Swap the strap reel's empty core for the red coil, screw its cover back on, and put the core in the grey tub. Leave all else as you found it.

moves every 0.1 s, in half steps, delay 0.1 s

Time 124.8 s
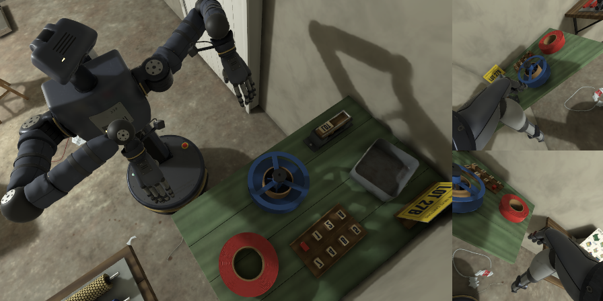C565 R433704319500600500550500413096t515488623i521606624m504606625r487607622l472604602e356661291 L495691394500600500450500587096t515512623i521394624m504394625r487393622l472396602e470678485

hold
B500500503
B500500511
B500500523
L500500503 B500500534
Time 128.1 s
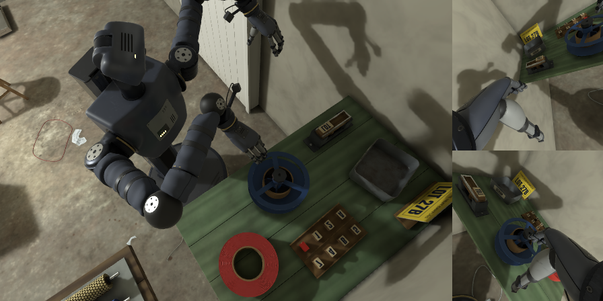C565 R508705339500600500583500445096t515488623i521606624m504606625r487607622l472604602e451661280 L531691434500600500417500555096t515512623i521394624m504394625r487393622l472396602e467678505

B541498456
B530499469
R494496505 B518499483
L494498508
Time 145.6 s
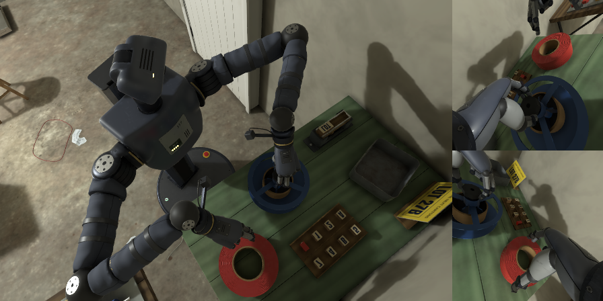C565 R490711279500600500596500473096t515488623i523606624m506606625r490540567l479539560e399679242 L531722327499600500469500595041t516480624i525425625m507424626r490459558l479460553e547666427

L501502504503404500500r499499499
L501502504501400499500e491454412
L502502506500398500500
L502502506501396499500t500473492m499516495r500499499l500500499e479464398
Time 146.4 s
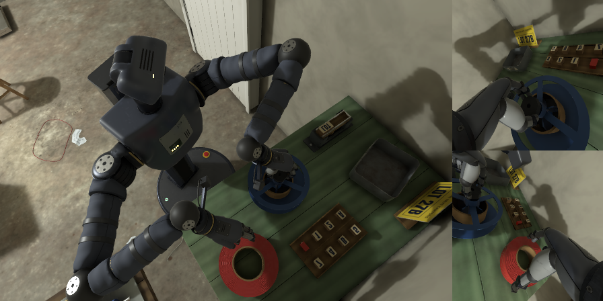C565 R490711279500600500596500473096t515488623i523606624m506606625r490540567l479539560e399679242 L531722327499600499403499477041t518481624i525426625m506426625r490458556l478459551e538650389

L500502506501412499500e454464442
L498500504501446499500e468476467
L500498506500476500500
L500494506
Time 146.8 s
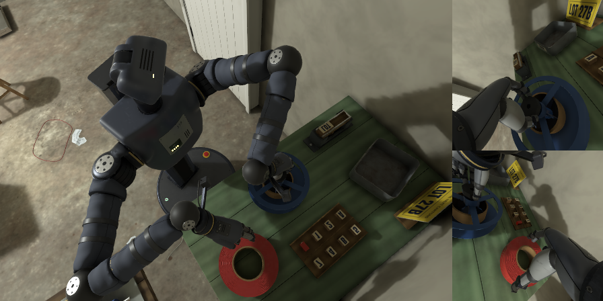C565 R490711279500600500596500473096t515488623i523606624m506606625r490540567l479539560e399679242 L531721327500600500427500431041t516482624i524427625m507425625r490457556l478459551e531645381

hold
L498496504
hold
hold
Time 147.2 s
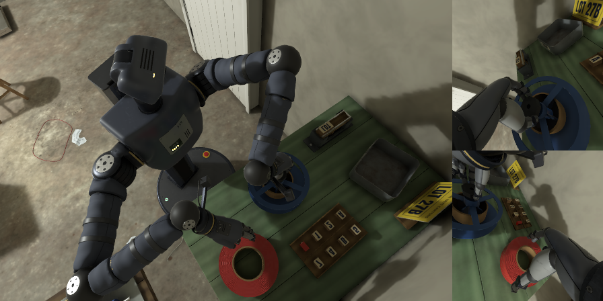C565 R490711279500600500596500473096t515488623i523606624m506606625r490540567l479539560e399679242 L531721327500600499428500430041t516482624i524427625m507426625r490457556l478459551e531645381

L498478504e493484507
L500458506500504500500
L503450516500514500500
R501500504 L508456525500530500500
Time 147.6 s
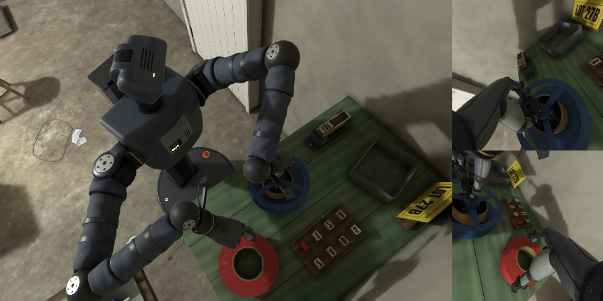C565 R490711279500600500596500473096t515488623i523606624m506606625r490540567l479539560e399679242 L531714328500600500425500434041t514482624i524427625m507425625r490457556l478459551e530641385

R516502518500498500500 L520476541500554500500
R535502539500494500500 L528496555500574500500
R553504563499490501500e576484510 L530506564500582500500e529516629
R568506579499488501500e597482518 L529510565500584500500e526530643
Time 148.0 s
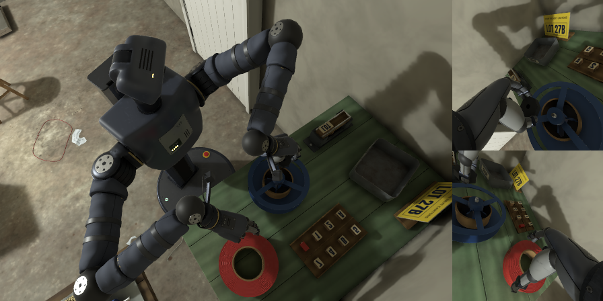C565 R496712287500600500597500477096t515488623i523606624m506606625r490540567l479539560e409678243 L536711339500600500402500478041t514482624i524427625m507425625r490457556l478459551e536641408

R574506586500488500500e606486526 L527510564500584500500e521552656
R576508588501486499500 L527508564500584500500e512576664
R576506588501486499500 L527508564500584500500t503471493m499514496e497598666
R574506589500486500500 L527510564500584500500e480612655
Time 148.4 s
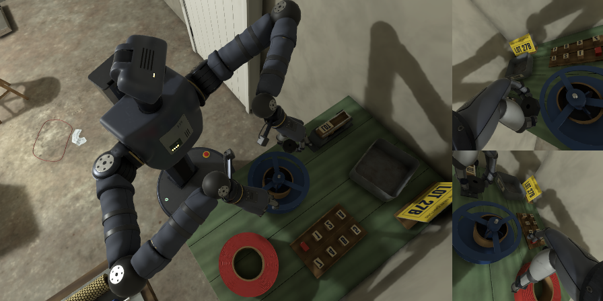C565 R513713306500600500599500487096t515488623i523606624m506606625r490540567l479539560e433675251 L542713353499600500409500541041t514482624i524427625m507425625r490457556l478459551e538657443

R569508583499488499500 L528512561500582500500
R564506575500488497500 L526514557500576500500
R552506561501490499500 L524536551501572499500
R540508548500492500500 L521568548500566497500
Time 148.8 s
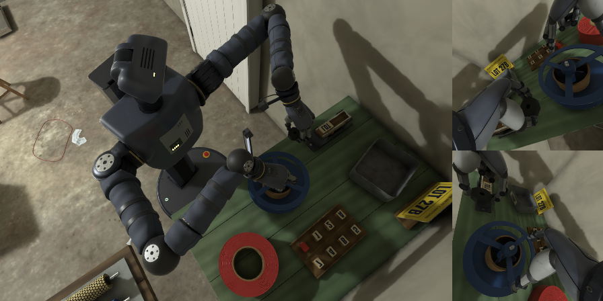C565 R527715323499600500600501496096t515488623i523606624m506606625r490540567l479539560e450675262 L548718365499600500447500585041t514482624i524427625m507425626r490457556l478459551e530681466

R527514530 L515596535500546500500
R513520515501498499500 L507610517500522500500t504471492
R503518503 L501606504501508499500
L499592499
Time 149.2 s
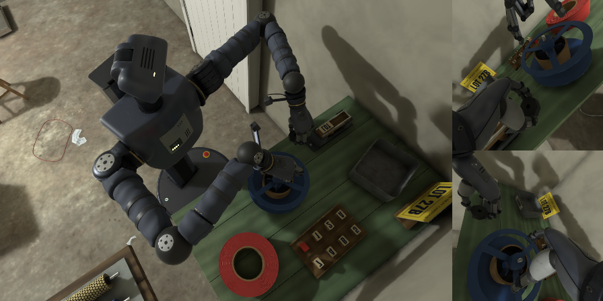C565 R531719327500600500600500499096t515488623i523606624m506606625r490540567l479539560e454677265 L551741370499600500467500594041t515482624i524427625m507425625r490457556l478459551e526690471

L499570499
L499548501
L500536503
L500530500
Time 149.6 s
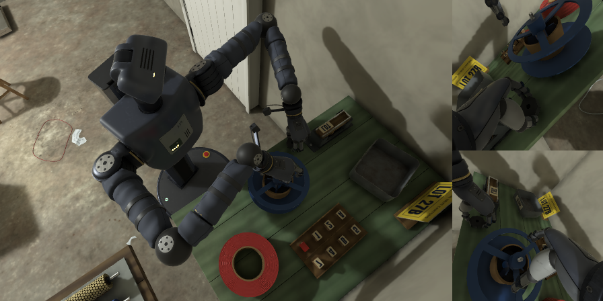C565 R531719327500600500600500498096t515488623i523606624m506606625r490540567l479539560e454677265 L550753371500600500467500594041t515482624i524427625m507425625r490457556l478459551e527690470

L499518499
L499506499
hold
hold
R501518499t500505501i500491501m500494500 Lt502481496i499509498m499509497
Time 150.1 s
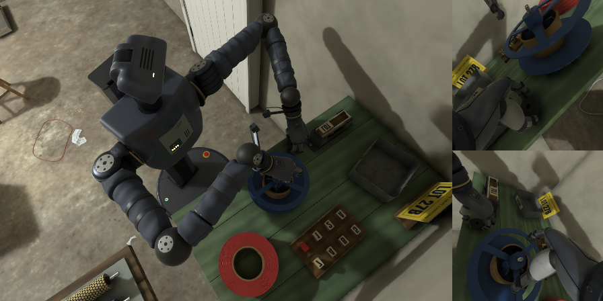C565 R531719327500600500600500498096t515488623i523606624m506606625r490540567l479539560e454677265 L550755370500600500467500594041t515482624i524427625m507425625r490457556l478459551e527690470

R501534499t500512501i500485501m500488500 Lt500495500i500502500m500502500
R500540500i501486500m500488500 Lt500501500i500499500m500499500
R500538500t500513500i501489500m500488500 Lt500502500i500498500m500498500
R500532500t500513500i500488500m500488500 Lt500503500i500496500m500496500
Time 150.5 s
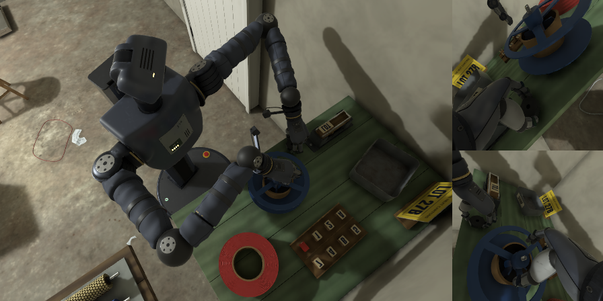C565 R531726327500600500600500498078t515499624i524590625m506594625r490540567l479539560e454681265 L550755370500600500467500594044t515484625i524425626m506424626r490457556l478459551e527690470

R500522500t500514500i500487500m500488500 L500498500t500505500i500495500m500495500r500500501l500500501
R500512500t500513500i500488500m500488500 L500476500t500511500i500488500m500489500r500502503l500501503
Rt500511500i500488500m500488500 L500452500t500509500m500492500r500501503l501503504
Rt500510500i500488500m500488500 L500424500t500505500i499494500r500502506l501502505
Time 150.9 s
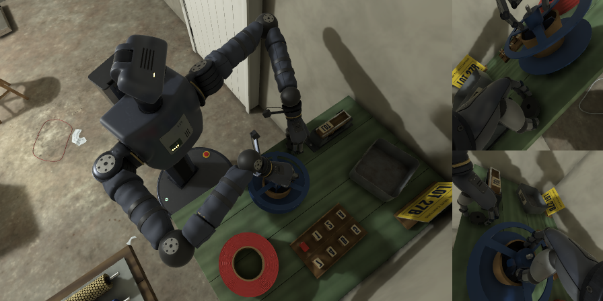C565 R531730327500600500600500498047t515515624i524575625m506579625r490540567l479539560e454683265 L550752370500600500466500594061t515491625i524416626m506415626r490458558l478459553e527690471

Rt500509500i500488500m501488500 L500404500r500501504l501501503
Rt500497500i500499500m501488500 L500398500r500500504
Rt501509498i499496498m500497498r500501498l500500499 L499404499r500500502l500500502
Rt502520495i498492497m499495496r500500497l501500497 L499424499r500500502
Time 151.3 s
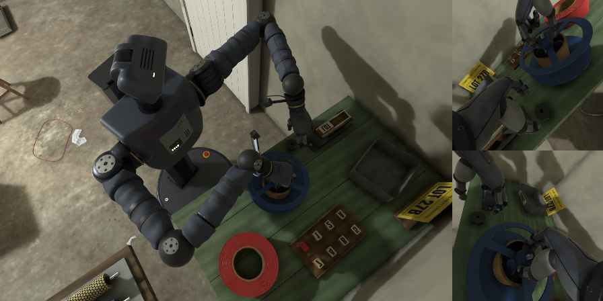C565 R531730327500600500600500498036t515517625i524568626m507569627r490540566l479539560e454682265 L551732370500600500467500594066t515494625i523413626m506413626r490459563l479461556e526689471

Rt503531491i498487496m499491494 L499446501r500500502
Rt502521495i499491497m500493497r500500497l501501497 L500472500r500500502l501500502
Rt502518496i499490498r500500497l501500497 Lr500501501
R500498500r500500497
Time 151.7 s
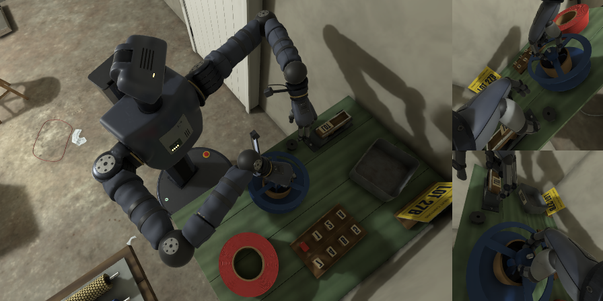C565 R531730327500600500600500498034t515521624i524568625m506570625r490540563l479540556e454683265 L550722370500600500467500594066t515494625i523413626m506413626r490459566l479461559e527687470

Rr500500497l500500498
hold
Ri498490497r500501497l500500498
R500488500 Lt500492500i500508500m500508500
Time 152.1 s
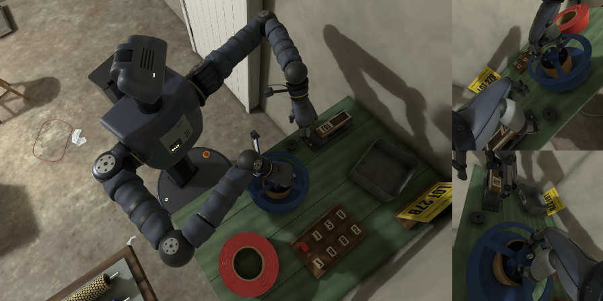C565 R531730327500600500600500498034t515521624i524568626m506570625r490540560l479540554e454683265 L551722370500600500467500594066t515494625i523413626m506413626r490460566l479461560e527687470

R500466500r500501498l500501498 Lt500489500i500511500m500512500
R500446500 Lt500489500i500511500m500512500
R499438501t502519496i498489497r500501499 Lt500490500i500512500m500513500
R497436500t503522495i498488497m500492498r500501499l500501499 Lt500490500i500506500m500506500
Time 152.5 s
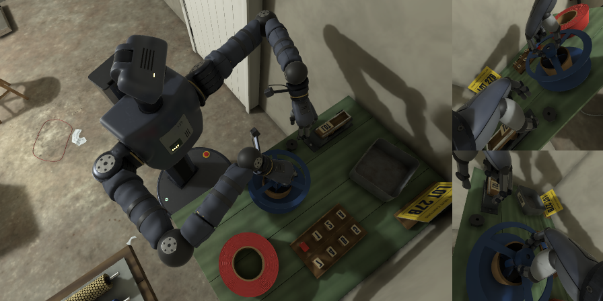C565 R531722327500600500600500498034t515521624i524568625m506570625r490541557l478540552e454677265 L551722370500600500467500594044t515484625i523424626m506425626r490460566l479461560e527687470

R493438495t503525493i498486496m500490497r500501499 Lt500492500i500506500m500506500
R480440483500502500500t503526493r499501499 L499488499499504499500t500497499i500504499m500504499
R458444468500506500500m500489496r499502499l500501500 L498468494497508500500t501490497i500509498m500508497r500499498l500499498
R436446452500508500500i498485496 L491462478496524498500t500496499i500502499m500502499r500499500l500499500
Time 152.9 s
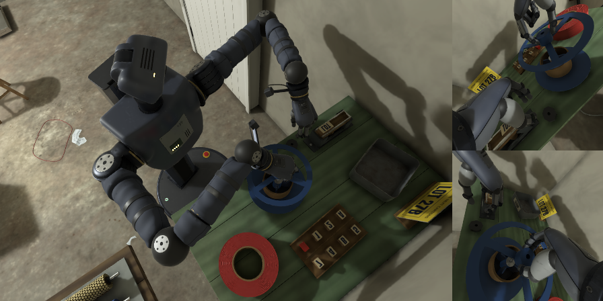C565 R528709325500600500600500497033t515521624i524568625m506570625r490542556l478541551e449671263 L551720370500600500469500595027t515475624i523433625m506433625r490460566l479461560e527687470

R420448440500510500500 L487470455493548498500t501490498i500504499m500503499r500500498l500500498
R410450432500510500500 L485480438489566499500t499504501i500497501m500496501r500500501l500500501
R409454431499510501500 L484486431486574502500i500497501m500497501
R410452432499512501500 L486490430486578502500t499506502
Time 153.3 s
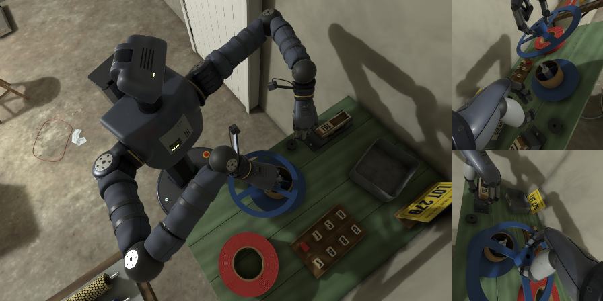C565 R510698311501600500599499490033t515521624i524568625m506570625r490543556l478542551e431667252 L548715359499600493507507600020t515470623i523435625m506435624r490460565l479461559e535680460

R409450434501512501500 L487490428484578503500e549466414
R409452434501512501500 L486490430485576508500e550472397
R409452431499512501500 L486490430488576508500e546484389
R410452432499510501500 L486500440490566506500e539498390
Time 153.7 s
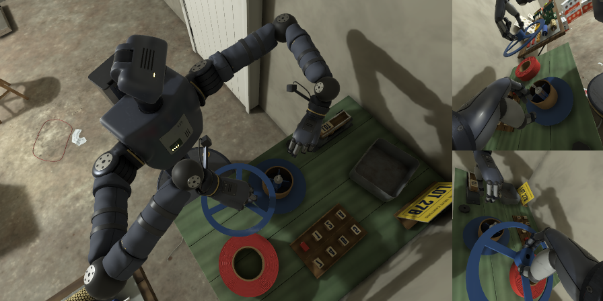C565 R491688297501600500598499481033t515521624i524568625m506570625r490543556l478542551e409666246 L545712344488598487560518578026t515474625i523433625m506433625r490459566l479460559e545674438

R416454436501510501500 L490514455493548507500
R429460448501508501500 L494526473496530504500e517524444
R447468464499506501500 L498532489497514503500e510526472
R467480478499504501500 L500528500499506501500e505522493
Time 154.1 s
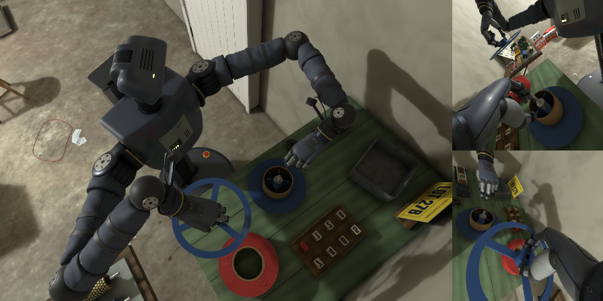C565 R473679284501600500597500474033t515521624i524568625m506570625r490543556l478542551e392667245 L542716334480597487581524554026t515474625i523433625m506433625r490459566l479460559e550678425

Le501508499
L501502501
hold
R500498500
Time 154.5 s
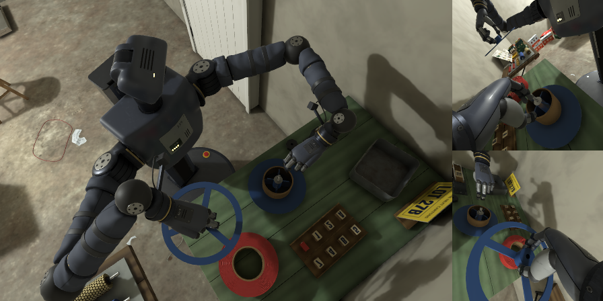C565 R471678282500600500596500473033t515521624i524568625m506570625r490543556l478542551e391668245 L542719335479597487581524553026t515474625i523433625m506433625r490459566l479460559e550679425

L500510500
L500532500
L499552501
L501566501
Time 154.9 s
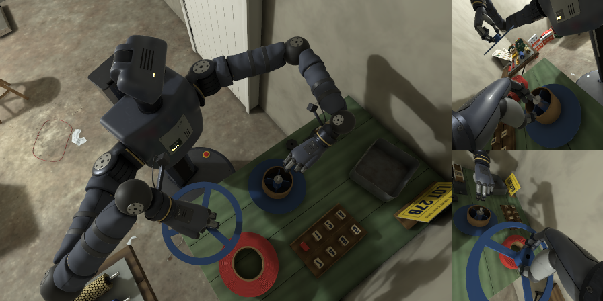C565 R471678282500600500596500473033t515521624i524568625m506570625r490543556l478542551e391668245 L542723335479597487581524553026t515474625i523433625m506433625r490459566l479460559e550682425

L501564501e501520501
L499550501
L497538500
L499532499
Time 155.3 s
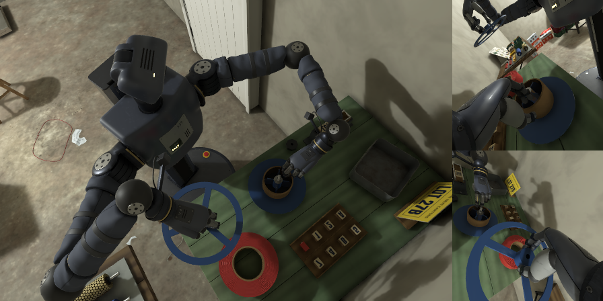C565 R471678282500600500596500473033t515521624i524568625m506570625r490543556l478542551e391667245 L542736335479597487581524553026t515474625i523433625m506433625r490459566l479460559e551686425

L500524500
hold
hold
hold
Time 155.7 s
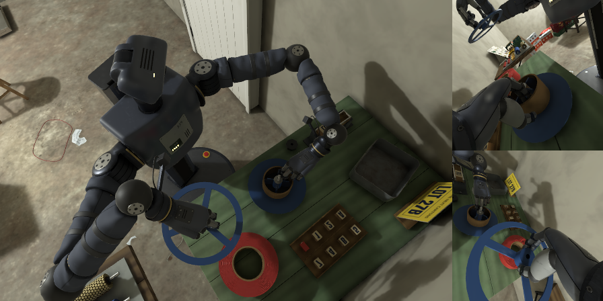C565 R471678282500600500596500473033t515521624i524568625m506570625r490543556l478542551e391667245 L542740335479597487581524553026t515474625i523433625m506433625r490459566l479460559e551688424

hold
Lt500494500i500504500m500504500
Lt500493500
Lt500493500i500505500m500505500
Lt500494500i500505500m500505500
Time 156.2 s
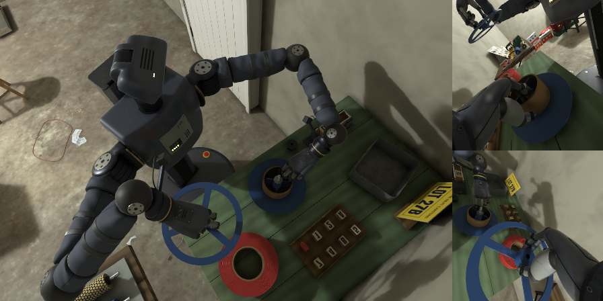C565 R471678282500600500596500473033t515521624i524568625m506570625r490543556l478542551e391667245 L542740335480597487581524553017t515468625i523436625m506437625r490459566l479460559e551688424

Lt500495500i500505500m500504500
Rm499490497 Lt500495500i500505500m500505500
Lt500495500i500505500m500505500
Lt500494500i500505500m500505500
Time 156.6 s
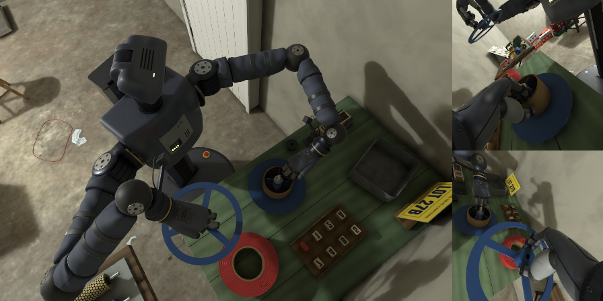C565 R471678282500600500596500473033t515521624i524568625m506570625r490543556l478542551e391667245 L542740335480597487581524553006t515462625i524442626m506442625r490459566l479460559e551688424

Lt500498500i500501500m500501500
Lt501491496i499504498m500503498r500500499l500500499
Lt502484493i498508497m499507496r500500497l500500497
Lt502479491i498510496m499509495
